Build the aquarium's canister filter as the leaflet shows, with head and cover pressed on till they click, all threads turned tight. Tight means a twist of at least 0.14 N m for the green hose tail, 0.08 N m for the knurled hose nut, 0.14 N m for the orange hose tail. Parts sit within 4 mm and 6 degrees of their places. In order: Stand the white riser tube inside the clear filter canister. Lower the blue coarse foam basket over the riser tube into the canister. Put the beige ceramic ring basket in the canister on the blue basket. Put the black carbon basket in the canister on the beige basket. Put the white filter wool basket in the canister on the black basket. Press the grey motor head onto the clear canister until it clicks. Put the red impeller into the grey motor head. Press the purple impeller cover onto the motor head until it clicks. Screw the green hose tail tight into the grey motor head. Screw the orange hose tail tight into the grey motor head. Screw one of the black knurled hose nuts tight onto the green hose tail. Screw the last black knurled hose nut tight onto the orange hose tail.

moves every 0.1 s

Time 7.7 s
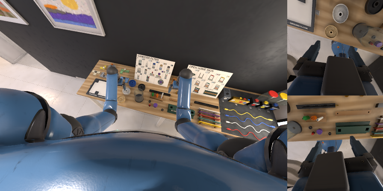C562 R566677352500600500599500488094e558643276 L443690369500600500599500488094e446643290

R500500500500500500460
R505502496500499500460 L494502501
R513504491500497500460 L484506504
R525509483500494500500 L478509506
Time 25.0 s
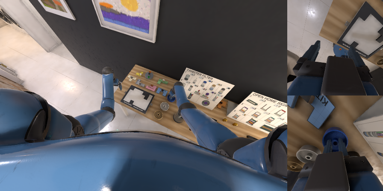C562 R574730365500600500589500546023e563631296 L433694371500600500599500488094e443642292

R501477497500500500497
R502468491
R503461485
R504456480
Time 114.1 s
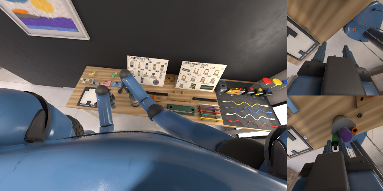C562 R469681354500600500594500466024e518626291 L434688328500600500552500415055e449650252

R501500500500521500500
R501501499500540500500
R501502499500549500500
R501503500500551499500
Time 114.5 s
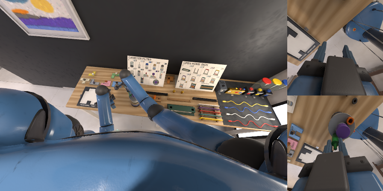C562 R469681355500600500566500425023e518626291 L434688328500600500552500415055e449650252

R501504500500551499500
R502504499500551500500
R502505499500551500500
R502505499500551500500
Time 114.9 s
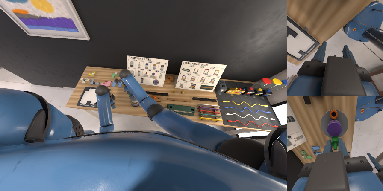C562 R469682355500600500486500401024e517626291 L434688328500600500552500415055e448650252

R502506499500551499500
R502506498500548499500
R501506498500531500500
R501505499
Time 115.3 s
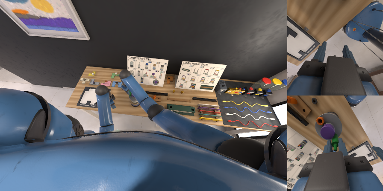C562 R469682355500600501437500422024e517626291 L434688328500600500552500415055e448650252

hold
R501505499499501499500
hold
hold
R500502500
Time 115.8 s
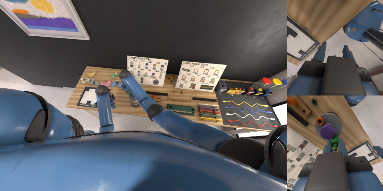C562 R469682355500600500436500423023e517626291 L434688328500600500552500415055e448650252

R500499500500500500510
R500499500500500500509
hold
hold
hold
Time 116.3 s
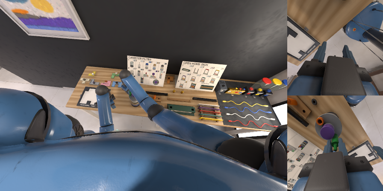C562 R469682355500600500436500423023e517626291 L434688328500600500552500415055e448650252

hold
hold
R500499500
R500497500
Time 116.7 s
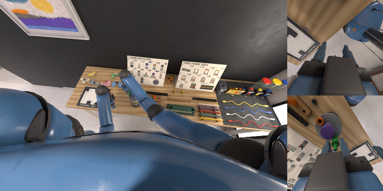C562 R469682355500600500436500423032e517626291 L434688328500600500552500415055e448650252

R500488499
R500477500500498500506
R503465501500490500500
R510459503500479500500
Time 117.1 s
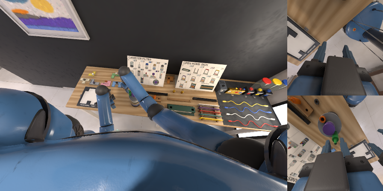C562 R469675355500600500439500421032e517625292 L434688328500600500552500415055e448650252

R525465507500466500500
R541477511499456499500
R549495512499451499500
R551510512500450500500
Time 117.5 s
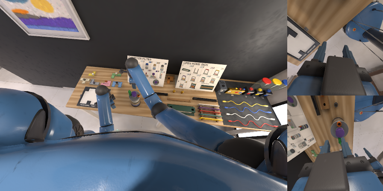C562 R485662359500600500499500400038e524627294 L434688328500600500552500415055e449650252

R549523510500449500500
R546530508500449499500
R542537505500449499500
R538542504500448500500
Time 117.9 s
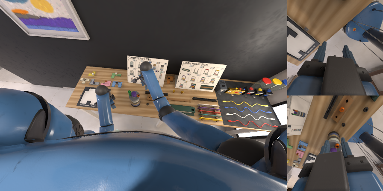C562 R503672363500600500561500421038e535633291 L434688328500600500552500415055e448650252

R535545503500447500500
R533547503500447499500
R531548502501447499500
R529548501501448500500
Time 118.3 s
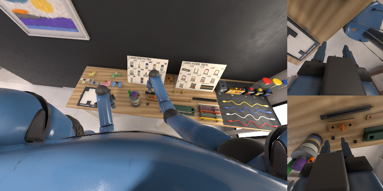C562 R520696364500600500600500499038e542637287 L434688328500600500552500415055e448650252

R523540500500458500500
R517529500500469500500
R509515500501482500500
R503505500
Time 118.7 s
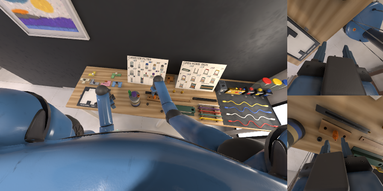C562 R528709364500600500589500546038e545637287 L434688328500600500552500415055e448650252

hold
hold
R499506500
R500515500
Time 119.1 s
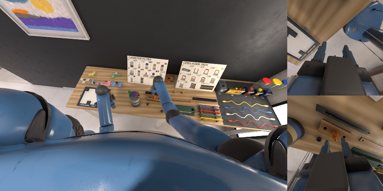C562 R528710365500600500589500546038e545637288 L434688328500600500552500415055e448650252

R501521500
R500524500
R500521500
R500515500500500500500
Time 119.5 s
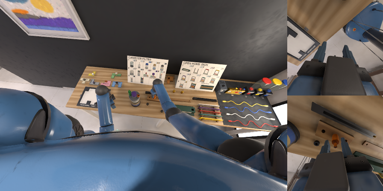C562 R528720364500600500589500546038e544635290 L434688328500600500552500415055e448650252

R500507500
hold
R500500500
R500500500500500500482
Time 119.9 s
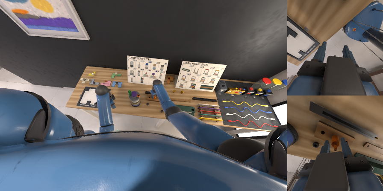C562 R528722365500600500589500546038e544634292 L434688328500600500552500415055e448650252

hold
hold
hold
hold
hold
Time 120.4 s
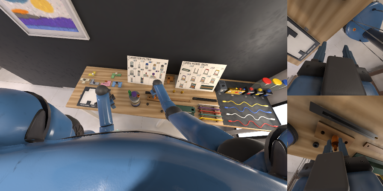C562 R528722365500600500589500546024e544634292 L434688328500600500552500415055e448650252

R500489499500496500496
R499478499500490500500
R497470499500474500500
R493466497500458500500
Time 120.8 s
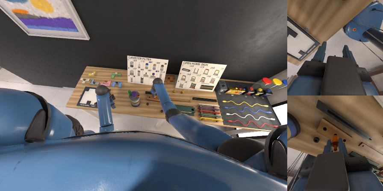C562 R527716364500600500583500556024e544637288 L434688328500600500552500415055e448650252

R489465496500451500500
R486467495499450499500
R483468495499449499500
R480470494500449500500
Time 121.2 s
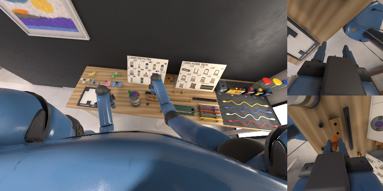C562 R521699362500600500513500599024e543638285 L434688328500600500552500415055e448650252

R478472493500450500500
R475474492499450500500
R473476492499450500500
R472478491500450500500
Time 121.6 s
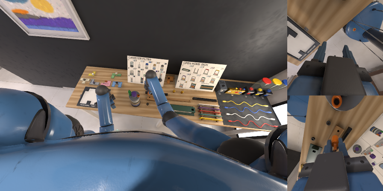C562 R512689360500600500449500586024e538638285 L434688328500600500552500415055e448650252

R470480491500450500500
R469483490500449500500
R468485489499450500500
R469488489499452500500
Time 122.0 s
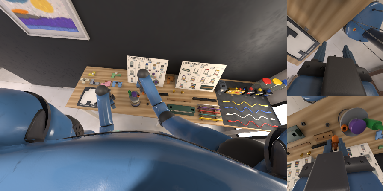C562 R497680355501600500402501517024e533636285 L434688328500600500552500415055e448650252

R472491491500458501500
R478494492500467501500
R488497496500481500500
R496499499
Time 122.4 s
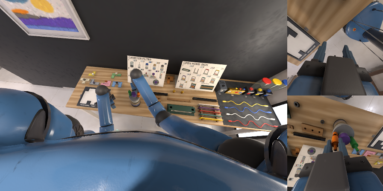C562 R488677351501600500405501469024e528635285 L434688328500600500552500415055e449650252

hold
hold
hold
hold
R501504499
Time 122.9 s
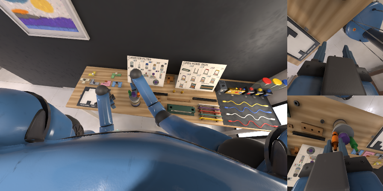C562 R487677351500600500405500468024e528635285 L434688328500600500552500415055e448650252

R501508499500500501500
R501509499
R501508499
R500505500
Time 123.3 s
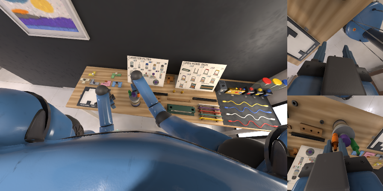C562 R488680351499600500405499468024e529636284 L434688328500600500552500415055e448650252

R500502500
hold
hold
R500501500500524500500
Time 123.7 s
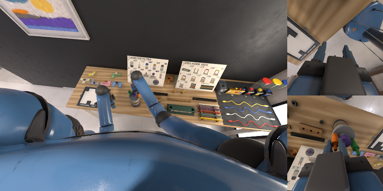C562 R488681351500600500404500473024e529635284 L434688328500600500552500415055e448650252

R500501500500549500500
R500501500500559500500
R500501500500560500500
R500501500500560500500
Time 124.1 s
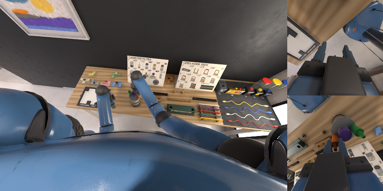C562 R487681351500600500412500547024e529635284 L434688328500600500552500415055e448650252

R500501500500560500500
R500500500500560500500
R500500500499559500500
R500500500499559500500
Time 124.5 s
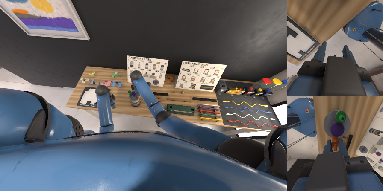C562 R487681351500600500482500598024e529635284 L434688328500600500552500415055e448650252

R500500500500559500500
R500500500500559500500
R500500500500559500500
R500500500500560500500
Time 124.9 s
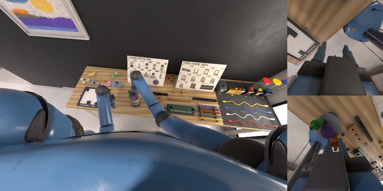C562 R487681352500600500565500576024e529635284 L434688328500600500552500415055e448650252

R500500500500560500500
R500500500500559500500
R501500500500559501500
R501500500500559501500
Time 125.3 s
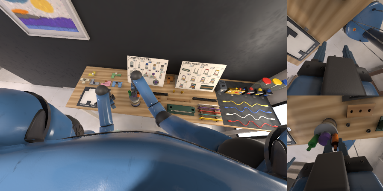C562 R487681352500600500600500496024e529635284 L434688328500600500552500415055e448650252

R500500500500559500500
R500500500500559500500
R500500500500560501500
R500500500500560500500
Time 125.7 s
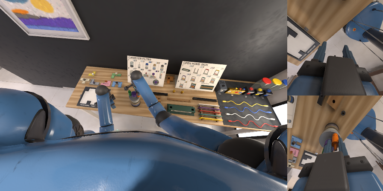C562 R487681352500600500550500413024e529635284 L434688328500600500552500415055e448650252

R500500499500559500500
R500500499500559500500
R500500500500559500500
R500500500500559500500
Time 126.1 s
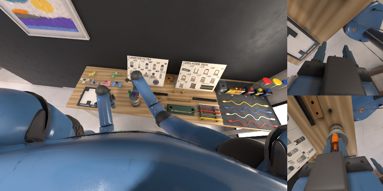C562 R488681351500600500464500407024e529635284 L434688328500600500552500415055e448650252

R500500499500555500510
R500500500500535500508
hold
hold
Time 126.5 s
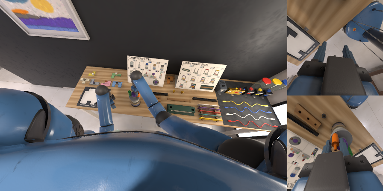C562 R488681351500600500429500430032e529635284 L434688328500600500552500415055e448650252

R500500500500500500500
hold
R500500500500496500500
R500500500500475500500
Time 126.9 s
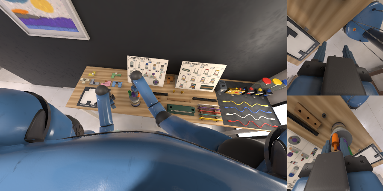C562 R488681351500600500434500425032e529635284 L434688328500600500552500415055e448650252

R499500500500453500500
R499499500500443500500
R500499500500441500500
R500500500500441500500
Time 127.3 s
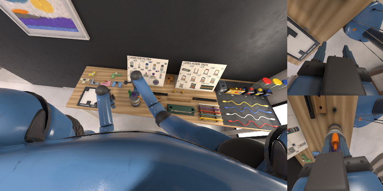C562 R487681351500600500502500400032e529635284 L434688328500600500552500415055e448650252

R500500500500441500500
R500500499500440500500
R500499499500440500500
R500500500500441500500
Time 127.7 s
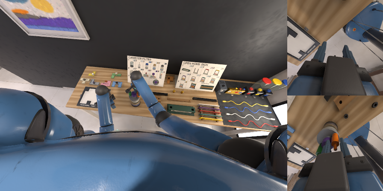C562 R487681351500600500586500449032e529635284 L434688328500600500552500415055e448650252

R500500500500441500500
R501500500500441500500
R501500500500441500500
R500500500500441500500
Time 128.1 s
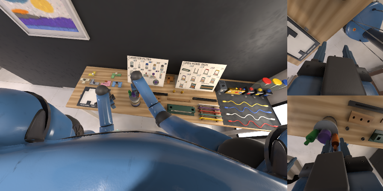C562 R487681352500600500594500535032e529635284 L434688328500600500552500415055e448650252

R500499499500441500500
R500499499500441500500
R500500500500441500500
R500500500500441500500
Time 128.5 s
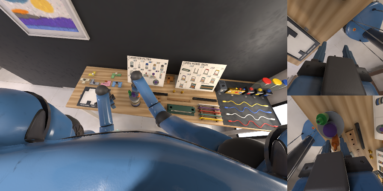C562 R487681351500600500532500595032e529635284 L434688328500600500552500415055e448650252

R500500500500441500500
R500500500500441500500
R500499500500441500500
R500499500500441500500
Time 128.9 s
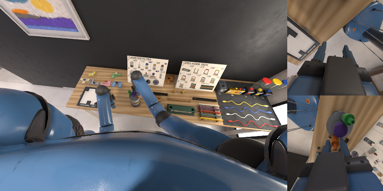C562 R487681351500600499446500584032e529635284 L434688328500600500552500415055e448650252

R500500500501441500500
R500500500501441500500
R500500500500440500500
R500500500500440500500
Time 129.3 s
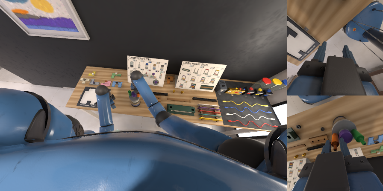C562 R487681352500600500402500521032e529635284 L434688328500600500552500415055e448650252

R500500500500445500489
R500499499500466500500
R500499499500488500500
hold
